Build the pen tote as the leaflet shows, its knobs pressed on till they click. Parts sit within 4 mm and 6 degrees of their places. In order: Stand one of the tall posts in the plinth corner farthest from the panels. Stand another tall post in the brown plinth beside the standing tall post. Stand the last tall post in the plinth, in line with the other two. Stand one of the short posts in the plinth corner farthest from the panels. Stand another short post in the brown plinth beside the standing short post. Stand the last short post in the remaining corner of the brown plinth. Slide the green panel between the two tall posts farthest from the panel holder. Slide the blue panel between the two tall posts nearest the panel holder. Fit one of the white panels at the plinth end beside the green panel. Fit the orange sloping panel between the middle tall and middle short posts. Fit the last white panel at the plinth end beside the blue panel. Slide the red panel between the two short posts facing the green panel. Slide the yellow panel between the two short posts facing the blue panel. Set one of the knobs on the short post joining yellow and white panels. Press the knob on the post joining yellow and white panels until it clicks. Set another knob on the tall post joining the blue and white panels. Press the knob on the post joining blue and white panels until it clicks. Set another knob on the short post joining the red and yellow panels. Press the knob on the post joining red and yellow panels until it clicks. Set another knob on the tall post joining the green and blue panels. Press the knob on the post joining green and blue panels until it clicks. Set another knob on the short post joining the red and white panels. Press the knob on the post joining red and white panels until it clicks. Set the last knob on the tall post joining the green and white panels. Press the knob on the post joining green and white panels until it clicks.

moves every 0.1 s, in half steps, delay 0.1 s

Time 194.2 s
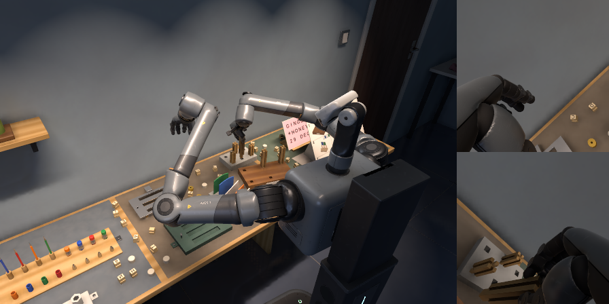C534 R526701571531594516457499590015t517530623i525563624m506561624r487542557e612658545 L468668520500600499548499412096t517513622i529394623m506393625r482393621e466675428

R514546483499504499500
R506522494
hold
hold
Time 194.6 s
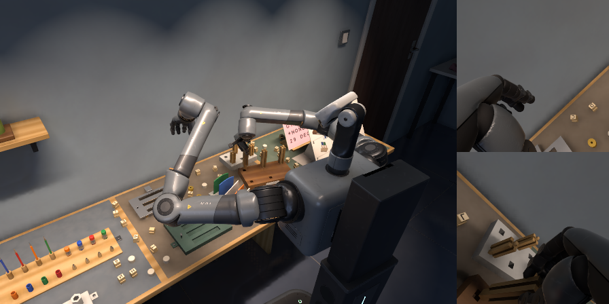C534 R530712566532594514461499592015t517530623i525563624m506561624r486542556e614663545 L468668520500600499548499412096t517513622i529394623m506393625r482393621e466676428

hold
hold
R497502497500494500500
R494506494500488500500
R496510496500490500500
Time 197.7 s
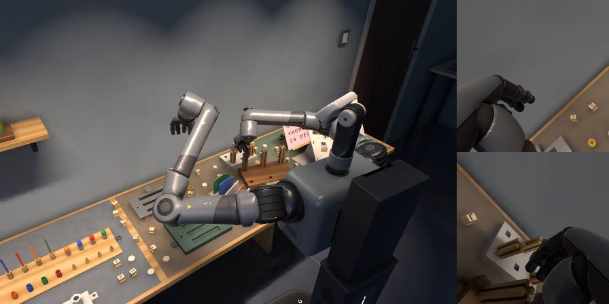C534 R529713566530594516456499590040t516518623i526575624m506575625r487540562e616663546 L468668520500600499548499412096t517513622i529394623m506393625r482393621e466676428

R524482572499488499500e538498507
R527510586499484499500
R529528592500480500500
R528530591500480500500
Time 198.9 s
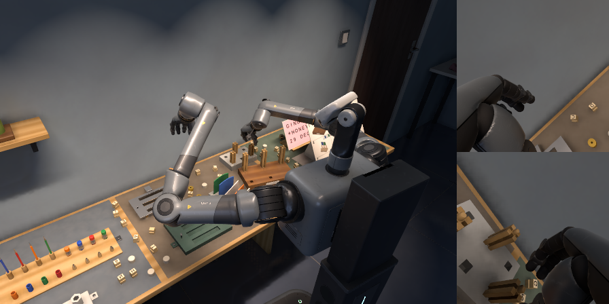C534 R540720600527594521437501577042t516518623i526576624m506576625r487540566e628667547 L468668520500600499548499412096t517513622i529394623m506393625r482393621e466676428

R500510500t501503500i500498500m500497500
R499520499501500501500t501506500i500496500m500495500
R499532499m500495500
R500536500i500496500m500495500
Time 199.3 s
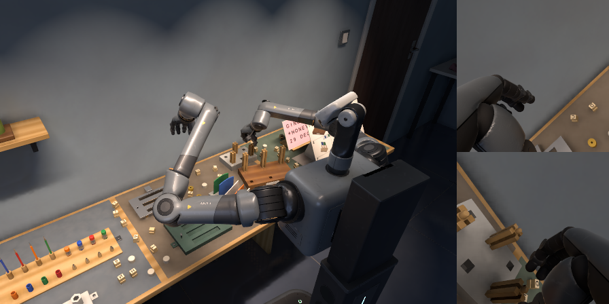C534 R539722600526594522437500577038t517520623i526574624m506574625r487540566e628667547 L468668520500600499548500412096t517513622i529394623m506393625r482393621e466676428

R500532500t500503500i500496500m500495500
R500524500t500503500i500496500m500495500
R500514500i500496500m500494500
Rt500503500i500496500m500495500
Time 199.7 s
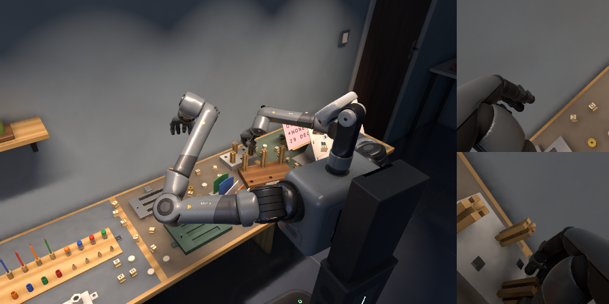C534 R539728600526594522437500577028t517524623i526570624m506568625r487540566e627670547 L468668520500600499548499412096t517513622i529394623m506393625r482393621e466676428

Rt500503500i500496500m500494500
Rt500503500i500496500m500494500
Rt500504500i500496500m500497499
Rt500499500i500496500m500500499
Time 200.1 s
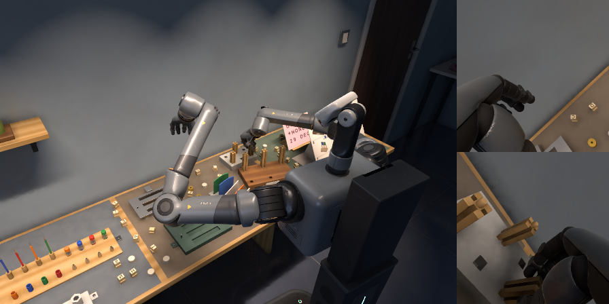C534 R539729601526594522437500577020t517527623i525565624m506562625r487540566e627670547 L468668520500600499548500412096t517513622i529394623m506393625r482393621e466676428

Rt500501500i500501500m500498499
Rt501512497i500495499m500492498r500500499
R500498500t502525492i499490497m500487495r500500497
R500486500t503533487i499485494m500484492
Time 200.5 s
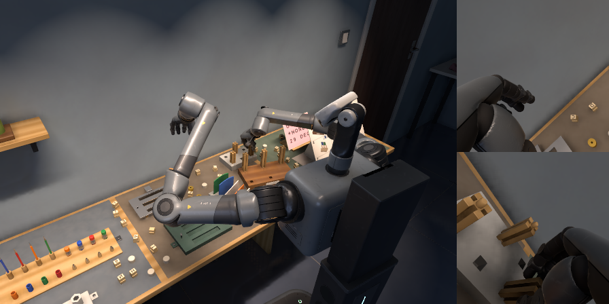C534 R539729600526594522437500577019t517527624i525564625m506561625r487540566e627670547 L468668520500600499548500412096t517513622i529394623m506393625r482393621e466676428

R500472500t503531488m500484492r500500497
R501458499t503531488i499484494m500483492r500500497e507490501
R503450497
R516444487500502500500r500500497
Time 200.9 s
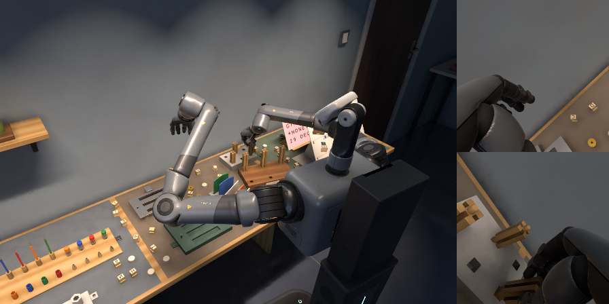C534 R539724600526594522437500577015t517529623i525563624m506560625r487540562e628669547 L468668520500600499548499412096t517513622i529394623m506393625r482393621e466675428

R531444475500504500500
R552452454500508500500r500501497
R571464438500514500500
R581474431499518499500
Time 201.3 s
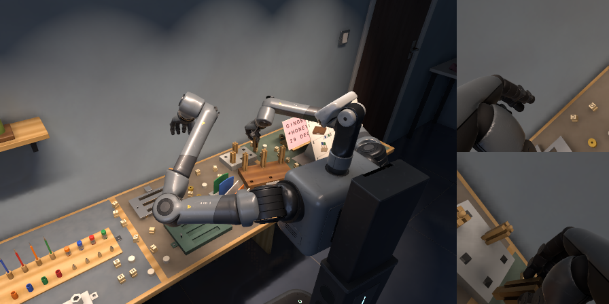C534 R546713595526594521439499579015t517529623i525562624m506560625r487540559e636664547 L468668520500600499548499412096t517513622i529394623m506393625r482393621e466675428

R582482430499518499500r500501499
R582488430499518499500
R584494428499518499500
R582500427499516499500t504531487m500483491r500501499
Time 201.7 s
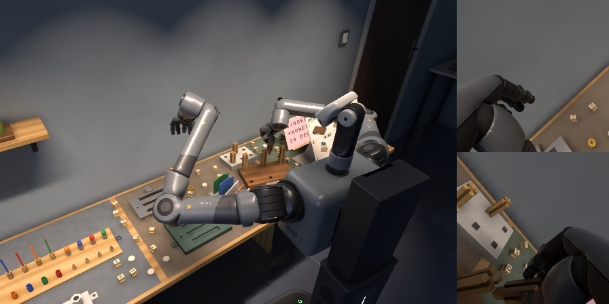C534 R563709580529594518449499586015t517529623i525562624m506560625r487542557e651659545 L468668520500600499548499412096t517513622i529394623m506393625r482393621e466675428

R581510428499514499500
R569534439497514497500
R555556451497512497500
R535558468499508499500
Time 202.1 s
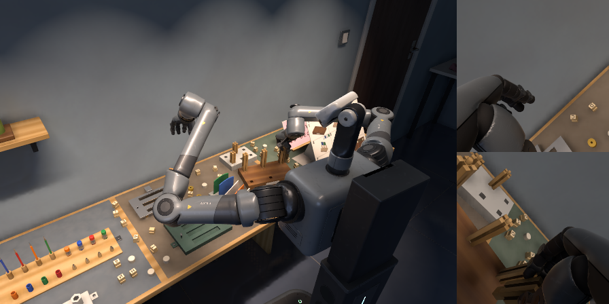C534 R580711565531594515459499591015t517530623i525563624m506560625r486543557e664656540 L468668520500600500548500412096t517513622i529394623m506393625r482393621e466675428

R516542484
R504522496
hold
hold
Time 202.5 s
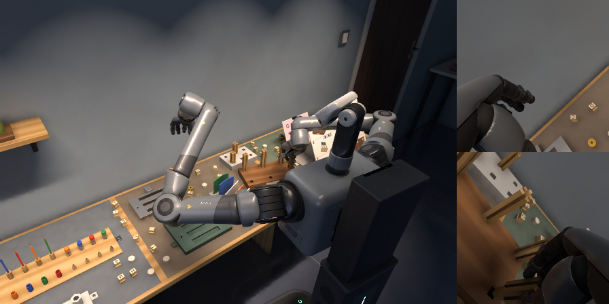C534 R584721561532594513462500593015t517530623i525563624m506560625r486543557e667658539 L468668520500600499548499412096t517513622i529394623m506393625r482393621e466675428

R500500500
R500500500500498500500
R499500499500492500500
R499500499500486500500
R499498499501482499500
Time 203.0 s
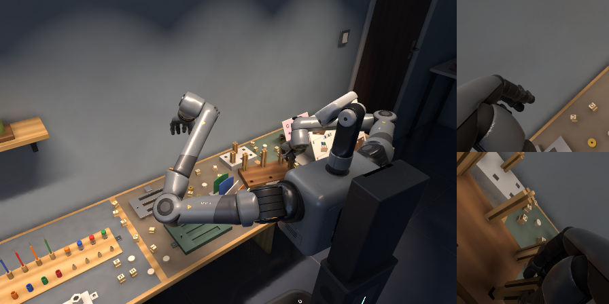C534 R584721561531594515458500591015t517530623i525563624m506560625r486543557e667658539 L468668520500600499548499412096t517513622i529394623m506393625r482393621e466675428

R499498499501484499500
R499500499500490500500
R500500497500496500500
hold
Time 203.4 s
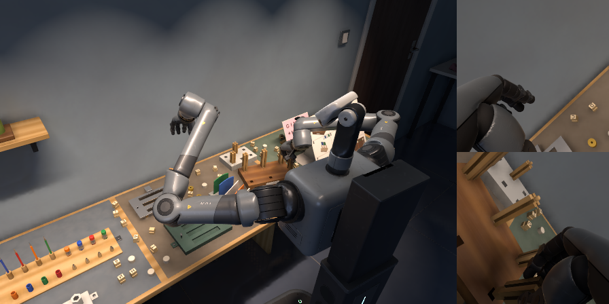C534 R584721561530594518450500587015t517530623i525563624m506560625r486543557e669657538 L468668520500600499548500412096t517513622i529394623m506393625r482393621e466675428

R500500500
hold
R501504501
R501510501
R500512500
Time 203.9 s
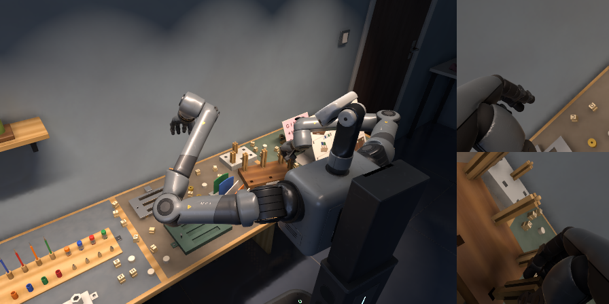C534 R584721561530593518450499586015t517530623i525563624m506560625r486543557e670657537 L468668520500600499548500412096t517513622i529394623m506393625r482393621e466675428

R500512500
R500510500
R500510500
R500512500
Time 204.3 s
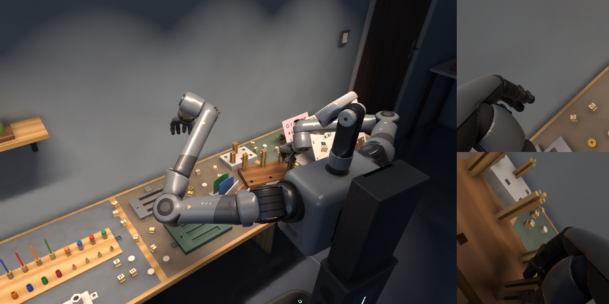C534 R584724561530593518450499587015t517530623i525563624m506560625r486543557e669658538 L468668520500600499548500412096t517513622i529394623m506393625r482393621e466675428

R501512499
R501510499
R499510499
R499512499
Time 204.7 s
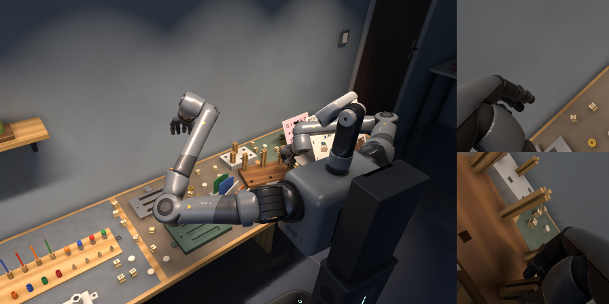C534 R584726561531593518450499587015t517530623i525563624m506560625r486543557e669659538 L468668520500600499548499412096t517513622i529394623m506393625r482393621e466675428

R500512500
R500512500
R501510499
hold
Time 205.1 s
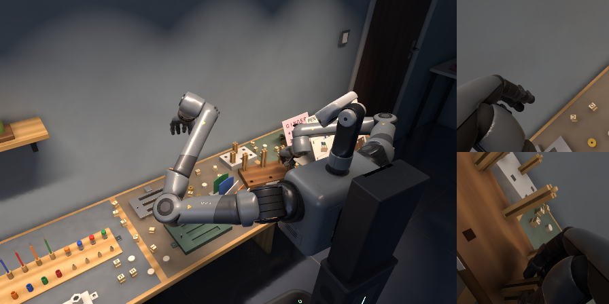C534 R584729561531593518450499587015t517530623i525563624m506560625r486543557e669661538 L468668520500600499548500412096t517513622i529394623m506393625r482393621e466675428

R501504499500500500500t503530488i499485495m500482490
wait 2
Rt502519494i499491497m500489495
R500502500t500503499i500498499m500498499
R500500500t500499500i500501500m500501500
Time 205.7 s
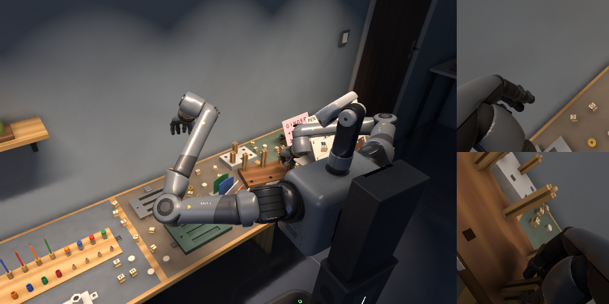C534 R584729561530593519450499587015t517530623i525563624m506560625r486543557e669661538 L468668520500600500548500412096t517513622i529394623m506393625r482393621e466675428

Rt500499500i500501500m500501500
R501496499t500499500i500502500m500502500
R501490499t500498500i500503500m500502500
R500486500t500493500i501508500m500510499r500499503
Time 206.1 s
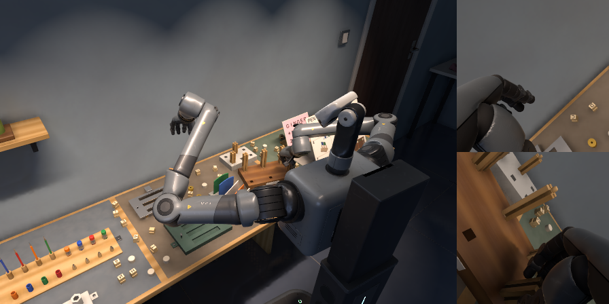C534 R584729561531593518450499587020t517527623i525565625m506562625r486543557e669660538 L468668520500600499548499412096t517513622i529394623m506393625r482393621e466675428

R499482501t500489500i501512500m500514499r500498506
R496468501t500492500i501509500r500497507
R490454504i500504500m500506500r500499506
R467442510501498499500r500500504
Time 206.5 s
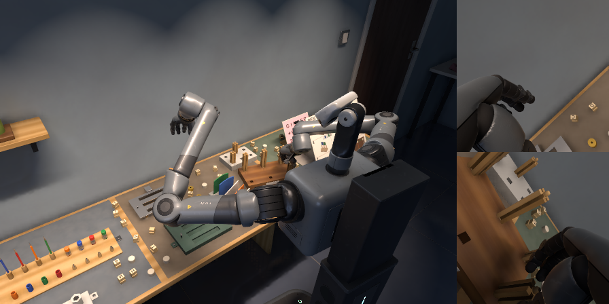C534 R584724561530593518450499587040t517518623i526575625m506575624r487540562e669659538 L468668520500600499548499412096t517513622i529394623m506393625r482393621e466675428

R442438518500496500500r500500503
R424440525500494500500r500500502
R415448528500494500500
R409464528500494500500
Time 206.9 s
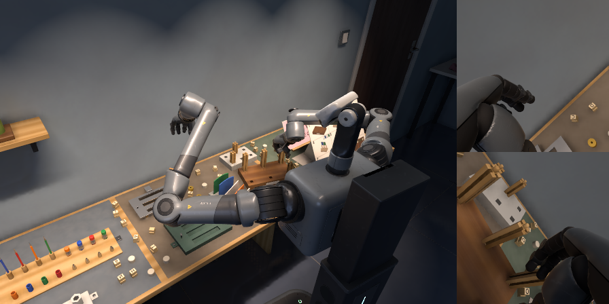C534 R573711565530593519448499585042t517517623i526576625m506576624r487540566e661657542 L468668520500600499548500412096t517513622i529394623m506393625r482393621e466675428

R405478529500494500500
R404494531500494500500e415518520
R401504531500494503500e412522511
R401510531500492503500
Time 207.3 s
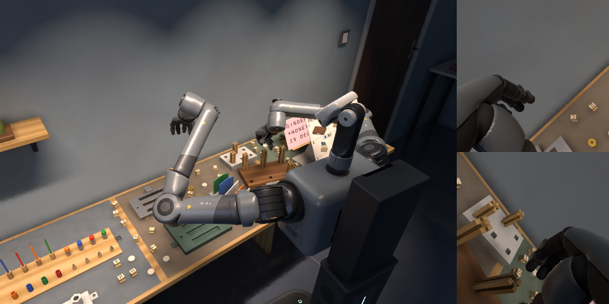C534 R553706571530593520444500583042t517517623i526576625m506576624r487540567e642659547 L468668520500600499548500412096t517513622i529394623m506393625r482393621e466675428

R401514531500492503500
R401518531501492501500
R405524529501492501500
R412536528501492501500
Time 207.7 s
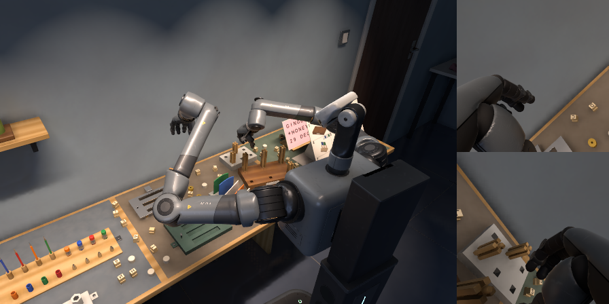C534 R531708577528594521440501580042t517517623i526576625m506576624r487540567e622662547 L468668520500600499548500412096t517513622i529394623m506393625r482393621e466676428

R428548524501494501500
R456548515
R482538507
R499522504
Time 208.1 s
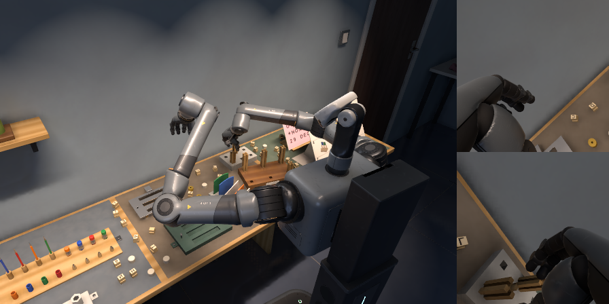C534 R516717582528594522437501577042t517517623i526576625m506576624r487540567e607665543 L468668520500600499548499412096t517513622i529394623m506393625r482393621e466676428

R501510501
hold
hold
R500508500t500503500i500498500m500498500
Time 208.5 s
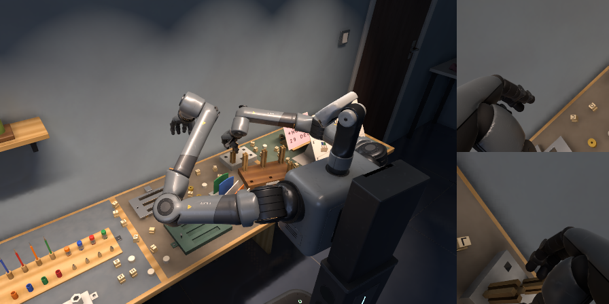C534 R515720583527594522437500577042t517517623i526576625m506576624r487540567e607667543 L468668520500600499548500412096t517513622i529394623m506393625r482393621e466676428

R500518500t500505500i500495500m500495500
R501530499499500501500
R500536500t500504500i500495500m500495500
R500534500t500504500i500496500m500495500
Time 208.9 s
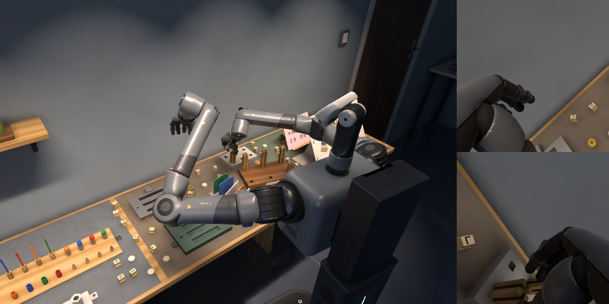C534 R515723582526594522437500577035t517521623i526572625m506572624r487540567e607668542 L468668520500600499548500412096t517513622i529394623m506393625r482393621e466676428

R500526500i500496500m500495500e499518496
R500512500t500504500i500496500m500495500
R501504499t500504500i500495500m500495500
Rt500504500i500495500m500495500
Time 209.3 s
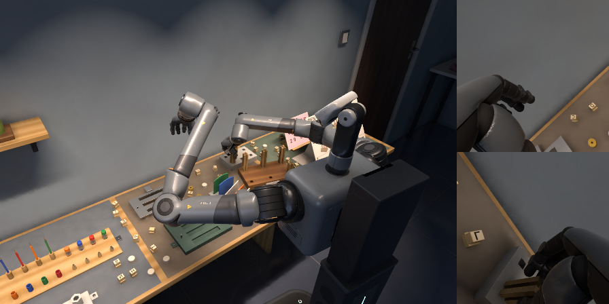C534 R515729583526594521437500577026t517525623i525567625m506567624r487540567e606671542 L468668520500600499548500412096t517513622i529394623m506393625r482393621e466675428

Rt500504500i500495500m500495500
Rt500499500i500495500m500495500
Rt501506499i500497499m500498499
Rt502519494i499492497m500493496r500500497
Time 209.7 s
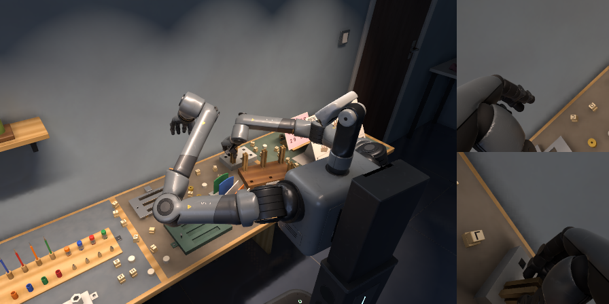C534 R515729582526594522437500577019t517527624i525563625m506562625r487540567e607671542 L468668520500600499548500412096t517513622i529394623m506393625r482393621e466675428

Rt503531488i499488495m500489494
R500498500t503532487i499486494m500487493r500500497
R500486500i499484494m500486493r500500497
R500470500m500485493r500500497
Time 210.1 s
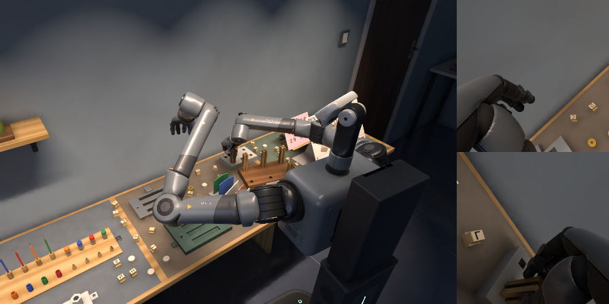C534 R515729582526594522437500577016t517530623i525563624m506562624r487540564e607671542 L468668520500600499548499412096t517513622i529394623m506393625r482393621e466675428

R500458500t504529488
R501452499r500500497
R511440494
R521426487500502500500
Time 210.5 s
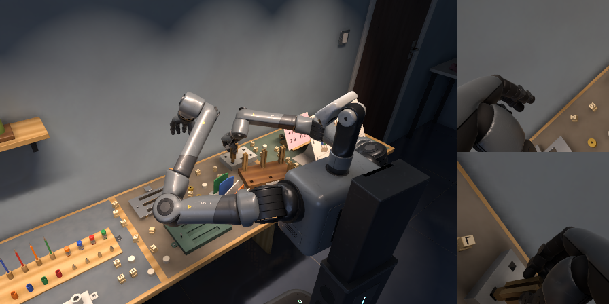C534 R515721582526594522437500577016t516530623i525563624m506562624r487540561e607668543 L468668520500600499548500412096t517513622i529394623m506393625r482393621e466675428

R537418477500508500500r500501498
R548412469501512499500e538468513
R557412463500512497500
R561418462499512499500r500501499
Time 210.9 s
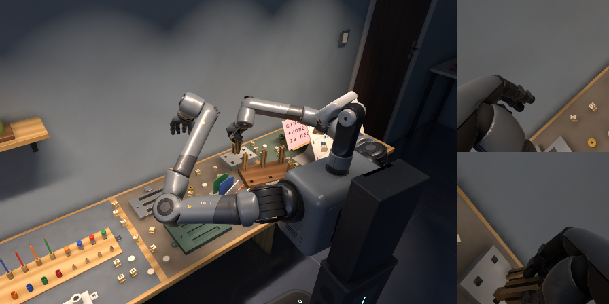C534 R522705578527594521440499580016t516530623i525563624m506562624r487541558e614661545 L468668520500600499548499412096t517513622i529394623m506393625r482393621e466675428

R565452458499512499500
R572492454499510499500
R575532451499512499500
R577556452499516499500
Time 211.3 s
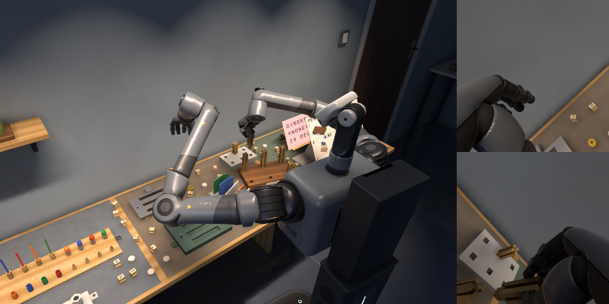C534 R536694569529594519446499584016t516530623i525563624m506562624r487542557e625656547 L468668520500600500548499412096t517513622i529394623m506393625r482393621e466675428

R574568452499518499500
R571572455499518499500
R564574456499516499500
R554572463499510499500e531536494
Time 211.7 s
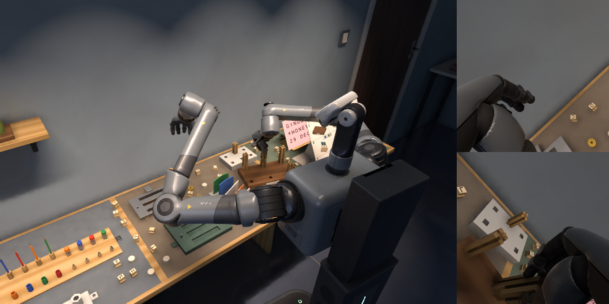C534 R552707559531594515457500590015t516530623i525563624m506562624r487542557e636660548 L468668520500600499548499412096t517513622i529394623m506393625r482393621e466675428

R535558476501506499500
R518542487
R506522494
R501508499
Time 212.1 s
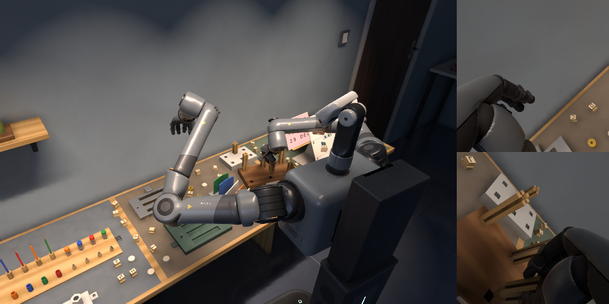C534 R561720553532594514462499592015t516530623i525563624m506562624r487542557e641666547 L468668520500600499548500412096t517513622i529394623m506393625r482393621e466675428

hold
hold
hold
R499502499497496500500
R497506497500494500500
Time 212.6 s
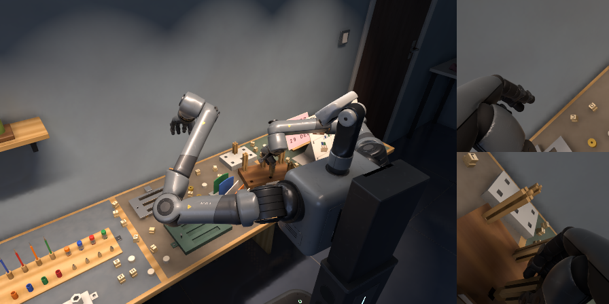C534 R561721553532594514462499592015t516530623i525563624m506562624r487542557e641666547 L468668520500600499548500412096t517513622i529394623m506393625r482393621e466675428

R497510497500496500500
R499512499
R500512500
R501512499
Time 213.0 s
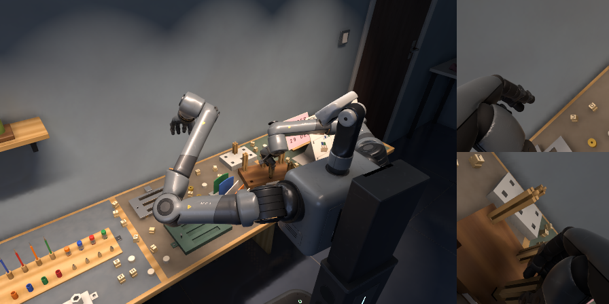C534 R560723553532594514459500591015t516530623i525563624m506562624r487542557e641667547 L468668520500600499548500412096t517513622i529394623m506393625r482393621e466675428

R501510499501500501500
R501510499503498503500
R501510499
R501512499
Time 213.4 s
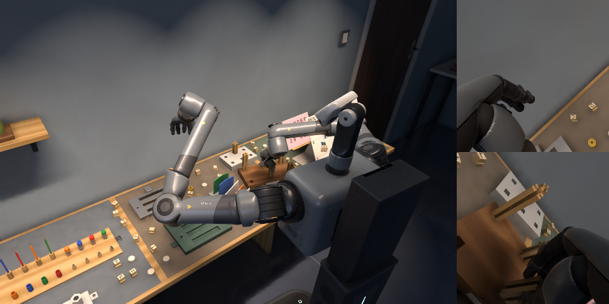C534 R560725553531594515459499591015t516530623i525563624m506562624r487542557e642668547 L468668520500600499548499412096t517513622i529394623m506393625r482393621e466675428

R501512499
R501512499
R500510500
R500510500
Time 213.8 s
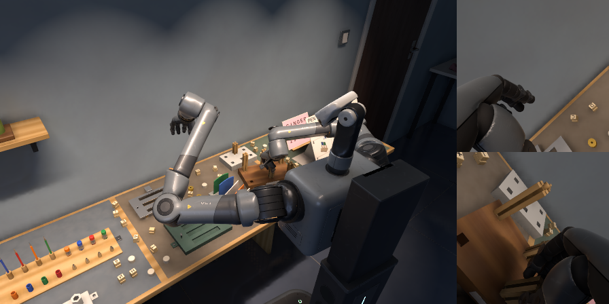C534 R561728553531594516458498591015t517530623i525563624m506562624r487542557e642669546 L468668520500600499548499412096t517513622i529394623m506393625r482393621e466675428

hold
hold
Rt503521493i499488496m500489495r500501499
Rt501506499i500496499m500497499r500501500
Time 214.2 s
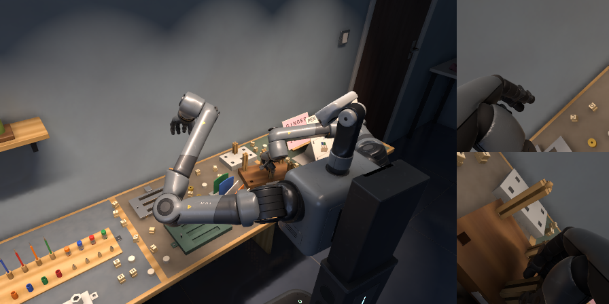C534 R561729553531594516459498591015t516530623i525563624m506562624r487542557e642669546 L468668520500600500548500412096t517513622i529394623m506393625r482393621e466675428

R501500499t500499500i500501500m500501500r500499500
R501498499t500499500i500502500m500501500r500499501
R500496500t500499500i500502500m500502500
R500490500t500498500i500502500m500502500
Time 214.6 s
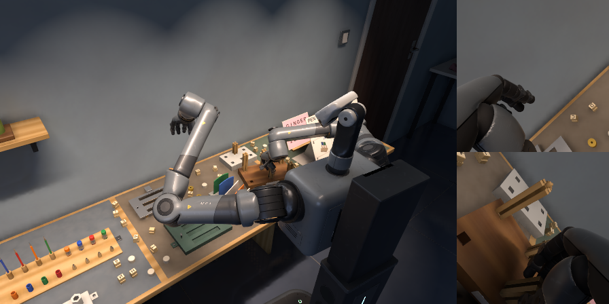C534 R561729553531594516458498591019t516528623i525565625m506563624r487542557e642669546 L468668520500600499548500412096t517513622i529394623m506393625r482393621e466675428

R500484500t500494500i501506500m500507500r500500502
R500480500t500489500i501510500m500512500r500499505
R499466501t500491500m500510500r500499505
R494448506r500499506
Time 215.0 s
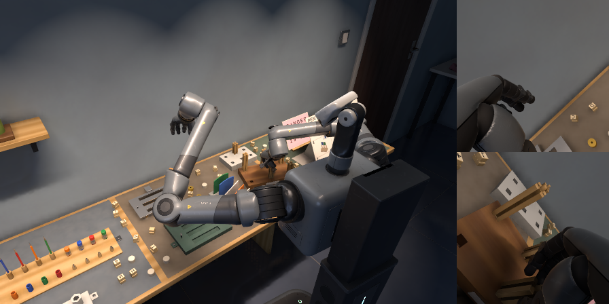C534 R561726553531594516458498591031t516523623i526570625m506570624r487541559e642668546 L468668520500600499548500412096t517513622i529394623m506393625r482393621e466675428

R482432524500498500500r500499505
R466426545500494500500
R449444562500492500500r500500502e473484504
R439468572500492500500
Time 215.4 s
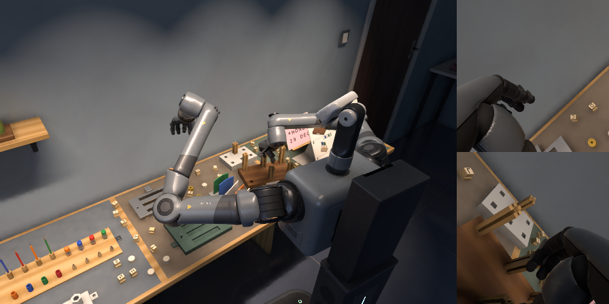C534 R557713558530594516457498590042t516517623i526576625m506576624r487540566e641662547 L468668520500600500548500412096t517513622i529394623m506393625r482393621e466675428

R433492580500490500500
R432506585500488500500
R432514585500486500500
R432516585500484500500
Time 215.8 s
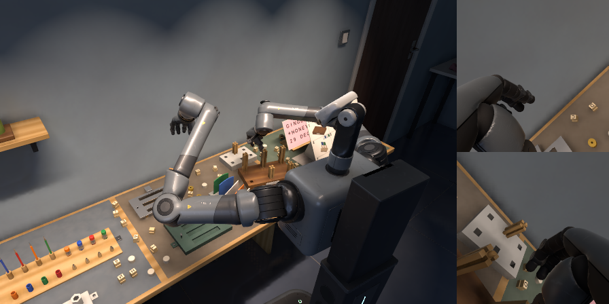C534 R543709574530594517450500587042t516517623i526576625m506576624r487540567e631661548 L468668520500600499548500412096t517513622i529394623m506393625r482393621e466675428

R432518585501482501500
R432520582501484501500e435516488
R436528578501486501500e428520484
R442534572501490501500e429520477
